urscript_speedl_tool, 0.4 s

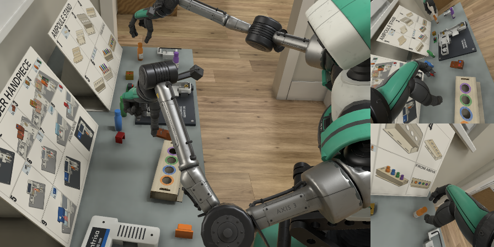R -131 626 1287, -12 99 8, -84 -15 52, 40, tips 15 19 124, 24 74 125, 6 75 125, -10 40 66, -21 39 60. L -60 588 724, 2 100 -4, 46 -5 -89, 68, tips 15 -6 125, 23 -89 126, 6 -87 125, -10 -40 67, -21 -39 60. Base. Camera 723, 4 63 78, 100 -6 0

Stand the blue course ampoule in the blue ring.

speedl(in_tool([0.000, 0.000, 0.000, 0.00, 0.00, 0.00]), a=5) # right
rq_move(148) # right
set_thumb([0.000, 0.000, 0.000]) # right
set_index([0.000, 0.000, 0.000]) # right
set_middle([0.000, 0.000, 0.000]) # right
set_ring([0.000, 0.000, 0.000]) # right
set_little([0.000, 0.000, 0.000]) # right
speedl(in_tool([-0.023, -0.172, -0.006, 0.05, 0.01, -0.33]), a=5) # left
rq_move(108) # left
set_thumb([0.001, -0.009, 0.000]) # left
set_index([0.000, 0.017, 0.000]) # left
set_middle([0.000, 0.015, 0.000]) # left
set_ring([0.000, 0.000, 0.000]) # left
set_little([-0.001, 0.000, -0.003]) # left
set_base([0.000, 0.000, 0.000])
